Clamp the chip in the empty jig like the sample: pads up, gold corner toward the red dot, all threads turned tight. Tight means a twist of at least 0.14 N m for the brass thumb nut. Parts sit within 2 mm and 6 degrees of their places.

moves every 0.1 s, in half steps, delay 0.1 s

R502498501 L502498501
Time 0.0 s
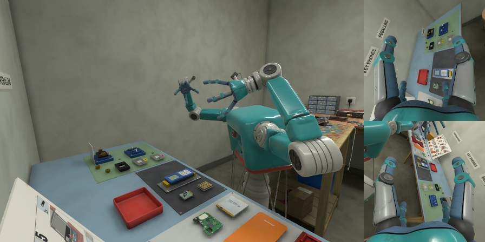C512 R507510546507534406400504494126t500427623i572500623m500572623r428500623e527556619 L530514425411539524529509595126t500573623i573500623m500427623r427500623e587546365

B500500503
B502500509
R503496499 B504500520
L504496498 B505501531
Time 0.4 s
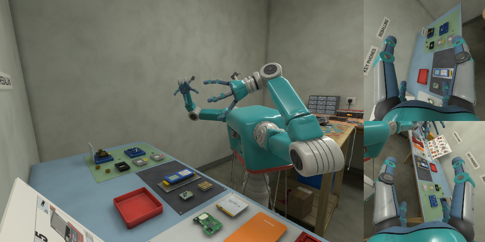C512 R505511544509534406400504492126t500427623i572500623m500572623r428500623e523556617 L531514424411539522527509596126t500573623i573500623m500427623r427500623e590546365

R502496497 B506502539
B508503545
L498500499 B509504552
B511506558
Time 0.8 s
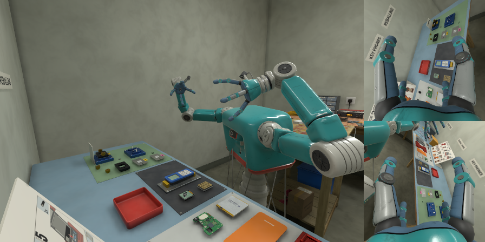C512 R499510529523534409403504477126t500427623i572500623m500572623r428500623e506556604 L542514414408539509513508599126t500573623i573500623m500427623r427500623e608546364

L503498499 B512508561
R499500497 B513510560
B513512558
B512515559
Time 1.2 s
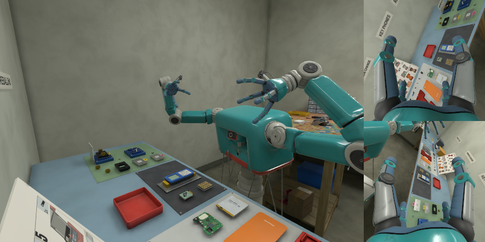C512 R492510503543534416411504455126t500427623i572500623m500572623r428500623e481556578 L560514401409539487489509599126t500573623i573500623m500427623r427500623e636546368

B512517559
B512520558
R499498497 B511522557
B510524556
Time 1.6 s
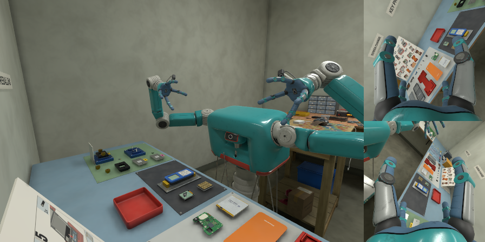C512 R489511478560534427422504437126t500427623i572500623m500572623r428500623e465556554 L578514393414539468469508595126t500573623i573500623m500427623r427500623e655546375

R502496501 B510527551
B510530547
B509532542
B508534535
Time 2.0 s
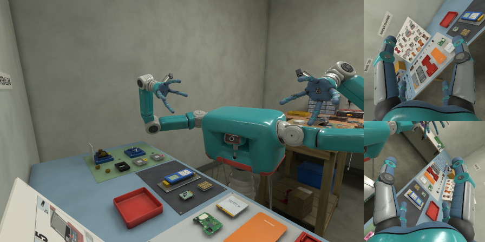C512 R493510453574534442437504422126t500427623i572500623m500572623r428500623e453556521 L597514389422539450449508586126t500573623i573500623m500427623r427500623e677546389

B509536527
L498498499 B509538520
B508539512
B508540508
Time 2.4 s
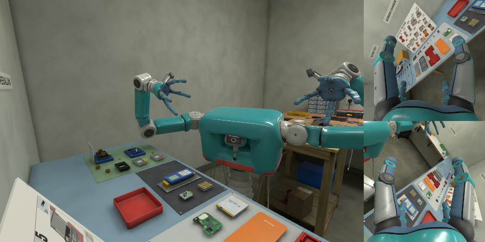C512 R497511439581534452448504415126t500427623i572500623m500572623r428500623e449556498 L609514389429539441439508579126t500573623i573500623m500427623r427500623e691546402

R503496506 B507540504
hold
hold
L502496504
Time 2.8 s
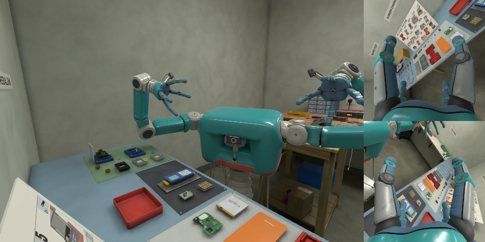C512 R497511438581534452448504415126t500427623i572500623m500572623r428500623e448556496 L609514389430539440438508578126t500573623i573500623m500427623r427500623e692546402

hold
hold
B500500500
Ri503500499r497500499
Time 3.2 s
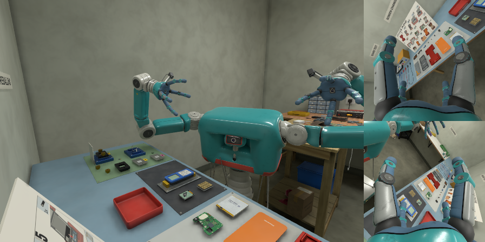C512 R497511439581533452448504415126t500427623i572500623m500572623r428500623e448556497 L610514389430539440438508578126t500573623i573500623m500427623r427500623e692546402

Ri510500495r490500495
R495498504500502500500i517500491r483500491 L494498499
R495500504i514500492r486500492 L492498498500502500500
Ri511500493r489500493 L502496504
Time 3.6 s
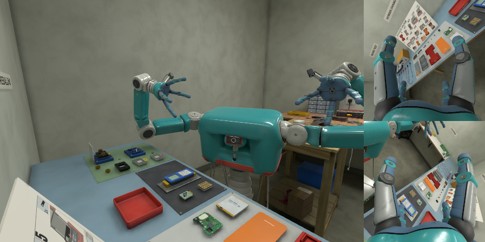C512 R497511439581534452448504415126t500427623i584500618m500572623r416500618e448557498 L609514389430539441439509578126t500573623i573500623m500427623r427500623e691546402

R504496500i507500494r493500494 L505498503500500500500
Ri507500494r493500494 L503498502
R503496499i504500497r496500497
Rt500502500i505500496m500499500r495500496
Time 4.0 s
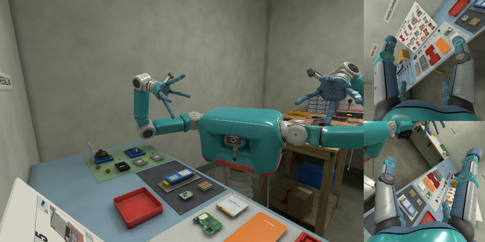C512 R497510439581534452447504415126t500427623i592500612m500572623r408500612e448556497 L609514389429539441439509579126t500573623i573500623m500427623r427500623e691546401

R505502496500500504500t500510500m500490500
R509508489500502512500t500512500m500488500 L502498501
R516516479500506523500t500511500m500489500
R525522473501510535500t500508499m500490499
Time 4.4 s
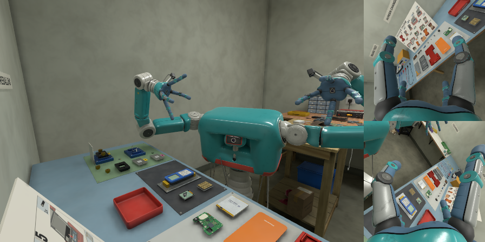C512 R498512437578539451446501416111t500438623i595500609m500562624r405500609e448555497 L609514389429539441439508579126t500573623i573500623m500427623r427500623e691546401

R530530460503512548500t500506500m500489500
R532538449504512558500t500505500m500489500
R531542442507510564500t500505500m500488500
R526544439508510569500t500506500m500489497
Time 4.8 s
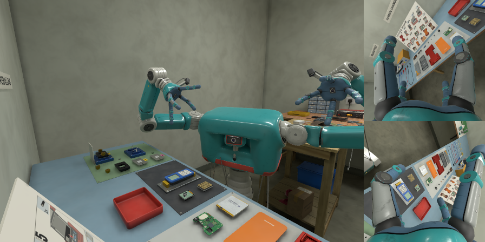C512 R505522426549569447444479420089t500446623i596500609m500549623r404500609e453542490 L609514389429539441439509579126t500573623i573500623m500427623r427500623e691546401

R516546433510504570500t500508500m500489494
R506548430513498570500t500508500m500488490e556432454
R488550424516492569500t500508498m500487490e558438460
R471548423518486568500t500507496m500488493
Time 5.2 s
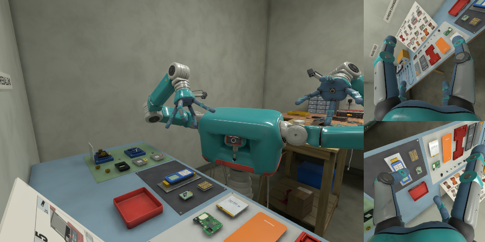C512 R506532412512587453458461418067t500454623i596500609m500535616r404500609e462531482 L609514389429539441439509579126t500573623i573500623m500427623r427500623e691546401

R450546430521478560500t500509493m500489497
R430544437521472551500t500512490m500494499
R413536450522468542500t500513492m500495500
R404530466522468534500m500496500
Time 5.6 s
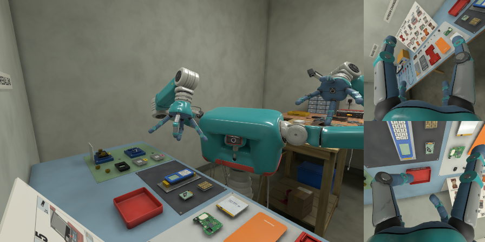C512 R489543396477592467494465406041t500469613i596500609m500524611r404500609e475525473 L609514389429539441439509579126t500573623i573500623m500427623r427500623e691546401

R397526482521468528500t500506498m500497500
R395524495519466523500t500505499
R394522508518466517500t500505500
R396520521517468514500t500501500
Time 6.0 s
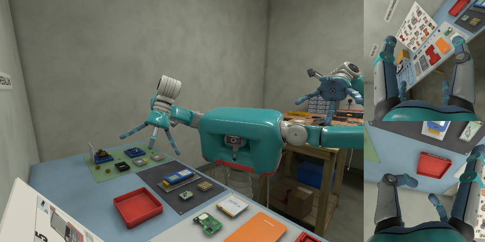C512 R466549394468591474523481404031t500477611i596500609m500521611r404500609e472527474 L609514389429539441439509579126t500573623i573500623m500427623r427500623e691546401

R398520533515470513500t500503500e456508532
R400518542515470511500t500502500e452508544
R405520549514470508500
R410522556513470505500
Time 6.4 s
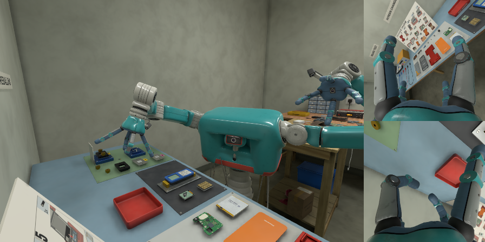C512 R444554403466591477545494411028t500479611i596500609m500521611r404500609e462530483 L609514389429539441439508579126t500573623i573500623m500427623r427500623e691546401

R415522564511472504500
R418520570510474503500
R424522576508474502500
R430526582507472500500e455518582
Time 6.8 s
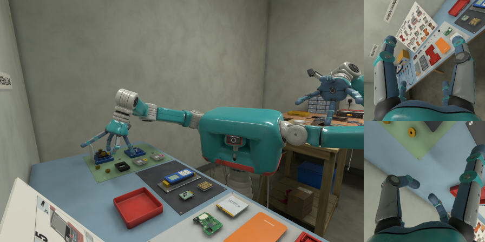C512 R428559415468592477560502420028t500479611i596500609m500521611r404500609e453533493 L609514389429539441439508579126t500573623i573500623m500427623r427500623e691546401

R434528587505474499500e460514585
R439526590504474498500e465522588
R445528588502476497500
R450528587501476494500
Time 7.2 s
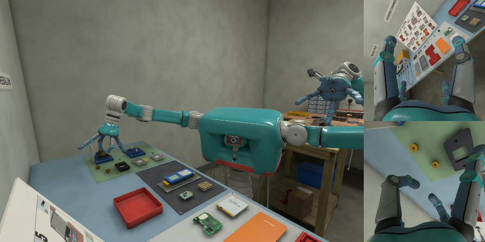C512 R412567436474593475577503436028t500479611i596500609m500521611r404500609e443539516 L609514389429539441439508579126t500573623i573500623m500427623r427500623e691546401

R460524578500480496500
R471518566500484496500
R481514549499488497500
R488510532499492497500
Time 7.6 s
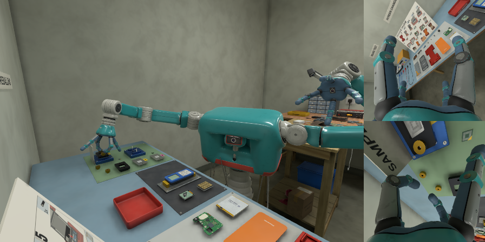C512 R405572451481594472584501446028t500479611i596500609m500521611r404500609e441541530 L609514389429539441439509579126t500573623i573500623m500427623r427500623e691546401

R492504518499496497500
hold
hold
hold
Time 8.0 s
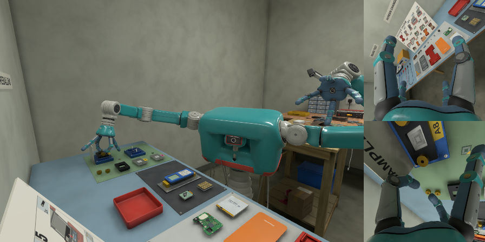C512 R404572453482594471585500448028t500479611i596500609m500521611r404500609e441541532 L609514389429539441439509579126t500573623i573500623m500427623r427500623e691546401

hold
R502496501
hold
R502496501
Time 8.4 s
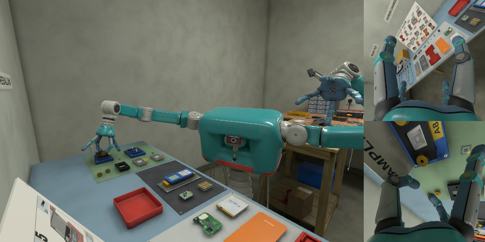C512 R404572453482594471585500448028t500479611i596500609m500521611r404500609e441541532 L609514389429539441439509579126t500573623i573500623m500427623r427500623e691546401

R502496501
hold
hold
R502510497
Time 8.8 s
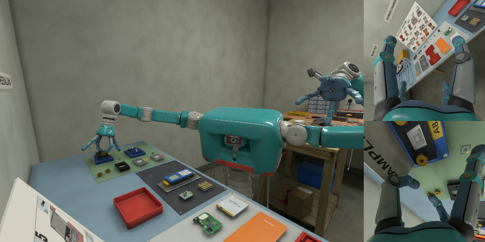C512 R404572453482594471585500448028t500479611i596500609m500521611r404500609e441541532 L609514389429539441439509579126t500573623i573500623m500427623r427500623e691546401

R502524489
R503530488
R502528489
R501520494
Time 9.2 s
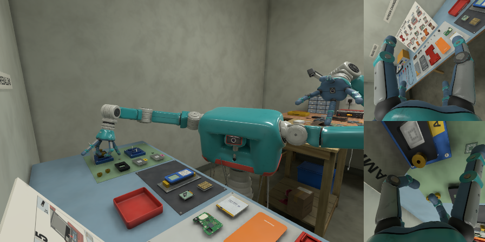C512 R405578450482594471585500448028t500479611i596500609m500521611r404500609e440544531 L609514389429539441439509579126t500573623i573500623m500427623r427500623e691546401

R501514498
R502510501
R502506501
R502502501
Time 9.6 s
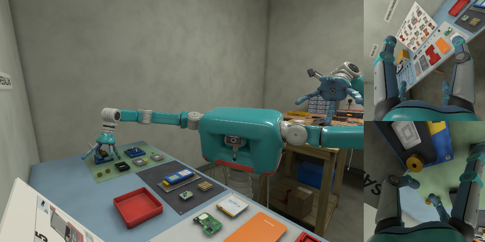C512 R405581450482594471585500448028t500479611i596500609m500521611r404500609e440545531 L609514389429539441439509579126t500573623i573500623m500427623r427500623e691546401

R502500501
hold
R499498502
hold
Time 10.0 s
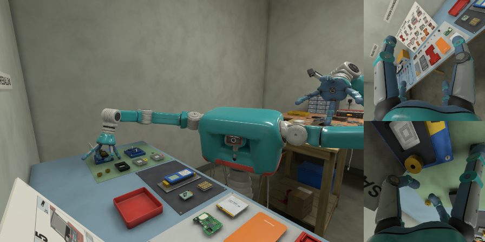C512 R405582450482594471585500448028t500479611i596500609m500521611r404500609e440545531 L609514389429539441439509579126t500573623i573500623m500427623r427500623e691546401

hold
R502498501i499500501
R502500501
hold
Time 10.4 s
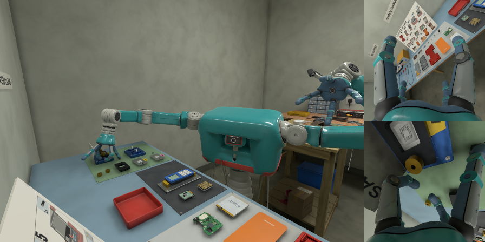C512 R405582450482594471585500448028t500479611i596500609m500521611r404500609e440545531 L609514389429539441439509579126t500573623i573500623m500427623r427500623e691546401

hold
R504498498
R509498496
R515498495
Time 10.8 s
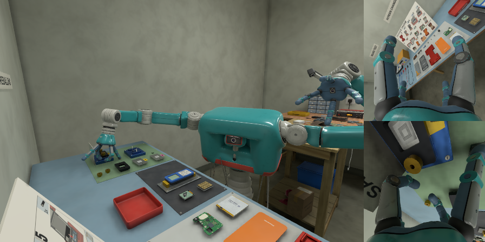C512 R406582449482594471585500448028t500480611i596500609m500521611r404500609e440545531 L609514389429539441439509579126t500573623i573500623m500427623r427500623e691546401

R518498492
R523498488
R524498486i499500500
R526498487i499500500
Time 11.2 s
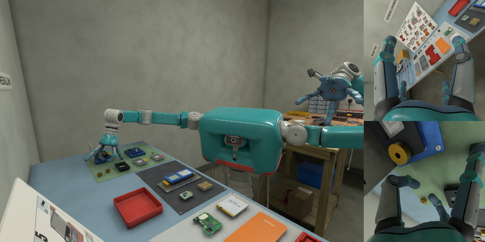C512 R410582447482594471585500448028t500480611i595500609m500521611r404500609e440546530 L609514389429539441439508579126t500573623i573500623m500427623r427500623e691546401

R526498487i498500501e500494496
R524498486i498500501
R520500489i503500496
R516500493i505500495
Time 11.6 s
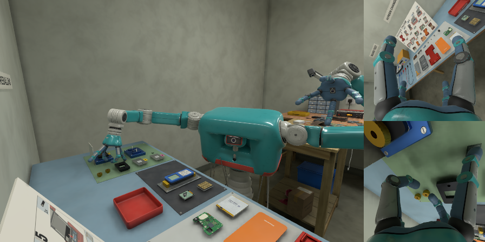C512 R415582444483594472585500448028t500480611i592500612m500521611r404500609e440545528 L609514389429539441439508579126t500573623i573500623m500427623r427500623e691546401

R510500494i505500494
Ri504500494
R503498499i504500495
R502494501i503500495
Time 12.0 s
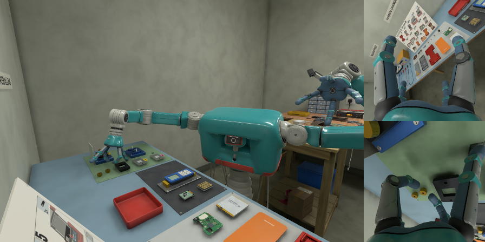C512 R417582443483594472585500448028t500480611i595500610m500521611r404500609e440545528 L609514389429539441439509579126t500573623i573500623m500427623r427500623e691546401

R501490503i503500495
R499492502i504500494
Ri502500498
Ri501500499
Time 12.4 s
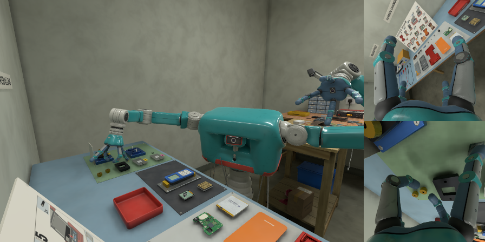C512 R417581443482594471585500448028t500480611i596500609m500521611r404500609e440545528 L609514389429539441439509579126t500573623i573500623m500427623r427500623e691546401

hold
R502496501
R502490501
R501484503500496500500
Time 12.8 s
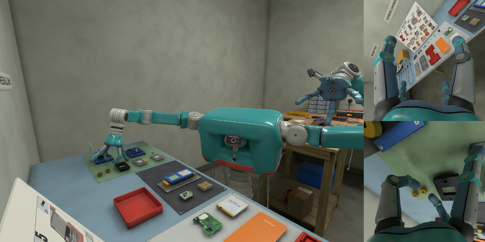C512 R417581443482594471585500448028t500480611i594500610m500521611r404500609e440545528 L609514389429539441439509579126t500573623i573500623m500427623r427500623e691546401

R506482513502482501500
R514484524505464503500
R524492539508442514500
R529500549511426520500
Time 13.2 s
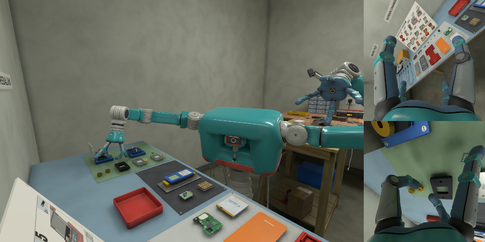C512 R419578448485594470596506472028t500480611i594500610m500521611r404500609e440543533 L609514389429539441439509579126t500573623i573500623m500427623r427500623e691546401

R532504553524420511500
R531508550537420500500
R528512544542428492500e500494479
R523514536538438490500
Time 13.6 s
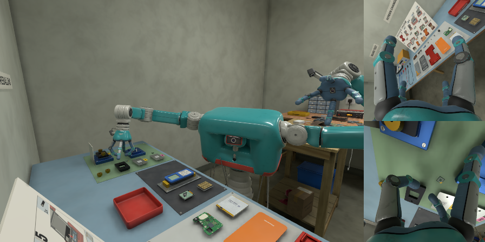C512 R426581459496599487595507531028t500480611i594500610m500521611r404500609e441542535 L609514389429539441439509579126t500573623i573500623m500427623r427500623e691546401

R517512526526456494500
R511514518514472499500
hold
hold
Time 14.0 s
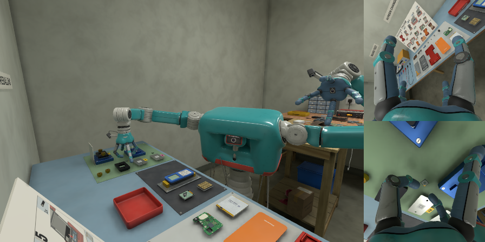C512 R429584463500600500585500553028t500480611i594500610m500521611r404500609e441543533 L609514389429539441439509579126t500573623i573500623m500427623r427500623e691546401

R500498500500500500500
hold
R502500501
R502508501500494500500
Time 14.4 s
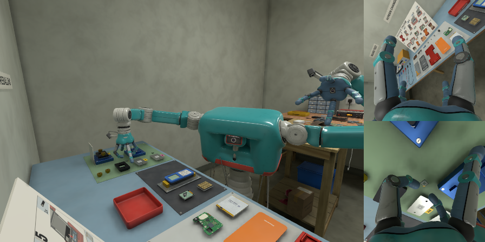C512 R429584463500600500585500553028t500480611i594500610m500521611r404500609e440543533 L609514389429539441439508579126t500573623i573500623m500427623r427500623e691546401

R500516500500490500500
R500522500
R502520501
R502514501
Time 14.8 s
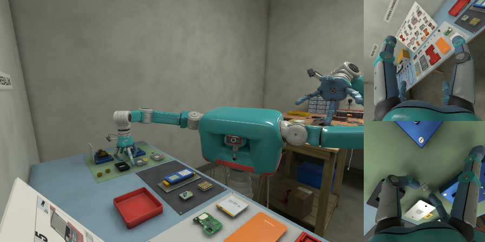C512 R429589463500600501583499556028t500480611i594500610m500521611r404500609e440545533 L609514389429539441439509579126t500573623i573500623m500427623r427500623e691546401

R502508501
hold
hold
Rt500504500m500496500
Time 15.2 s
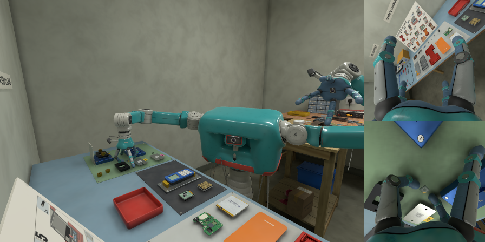C512 R429590463500600500583500556028t500480611i594500610m500521611r404500609e440545533 L609514389429539441439509579126t500573623i573500623m500427623r427500623e691546401

Rt500505500m500495500
Rm500495500
R499498502t500504500m500495500
Rt500504500m500495500
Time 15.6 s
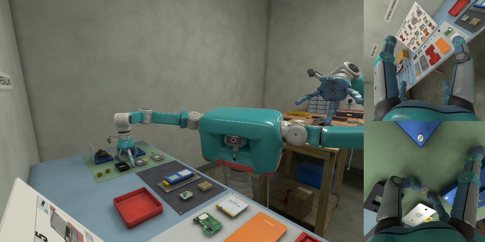C512 R429590463500600500583500556018t500485611i594500611m500516611r404500609e440545533 L609514389429539441439509579126t500573623i573500623m500427623r427500623e691546401

Rm500495500
Rt500504500m500495500
Rt500504500m500495500
Rt500502500m500497500
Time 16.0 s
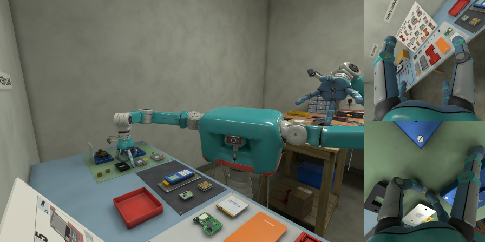C512 R429590463500600500583500556010t500488611i594500611m500512611r404500609e440545533 L609514389429539441439509579126t500573623i573500623m500427623r427500623e691546401

Rt500501498i502500498m500496497
Rt500503497i499500501m500494495r503500502
Ri496500503r505500504
Rt500504497i495500504m500493496r506500505
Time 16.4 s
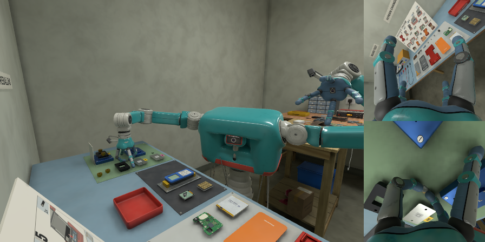C512 R429590463500600500583500556010t500488611i592500612m500511611r407500612e440545533 L609514389429539441439509579126t500573623i573500623m500427623r427500623e691546401

Rr505500504
Ri495500504
hold
R499496502
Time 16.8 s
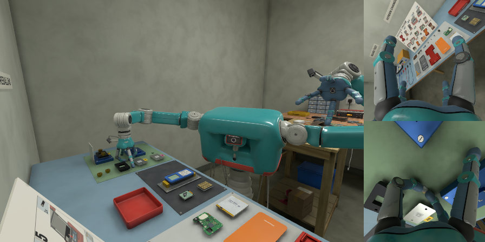C512 R429590463500600500583500556010t500488611i591500613m500511612r409500613e440545534 L609514389429539441439509579126t500573623i573500623m500427623r427500623e691546401

R499490502
R502484501
R502476501
R502462508
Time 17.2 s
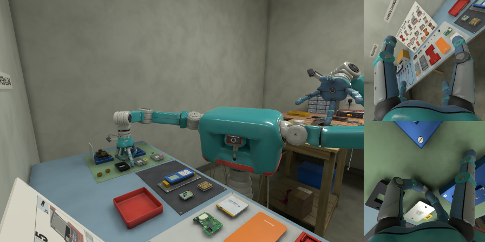C512 R429587463500600500583500556010t500488611i587500616m500511612r412500615e440544533 L609514389429539441439509579126t500573623i573500623m500427623r427500623e691546401

R503452523499498502500
R508450553499496502500
R512458583500494500500
R514484591499494497500
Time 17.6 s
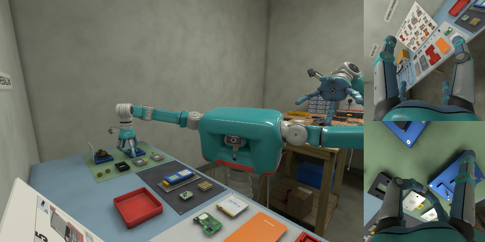C512 R430577474499600500581501559010t500488611i587500616m500511612r412500616e442539543 L609514389429539441439509579126t500573623i573500623m500427623r427500623e691546401

R512506583499494497500
R508520558
R506522529500498500500
R501516510
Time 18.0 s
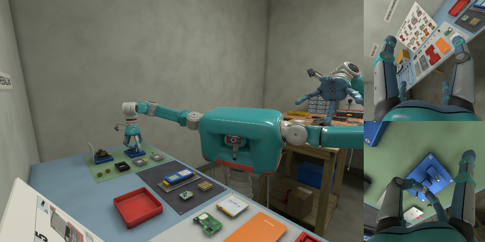C512 R432580486500600500579500561010t500488611i587500616m500511612r412500616e445536556 L609514389429539441439509579126t500573623i573500623m500427623r427500623e691546401

R499508502
R499502502
R502500501
hold
